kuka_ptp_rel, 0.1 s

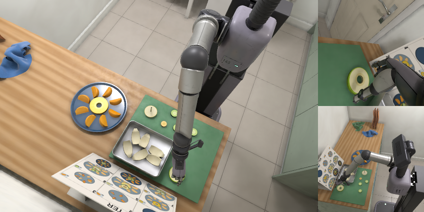R joints 114 -4 16 80 21 3 -40, 599 0 53, 2 1 -100, 91 42 2, 59, tips 12 -9 104, 13 87 104, 5 37 62, -8 34 56. Torso joints 829. Base. Camera 801 -94 1016, -42 -11 -90, -44 89 10

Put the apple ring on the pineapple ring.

PTP_REL {A1 -0.91, A2 0.02, A3 0.10, A4 -0.63, A5 -0.24, A6 0.27, A7 -0.07}
GRIP(58.3)
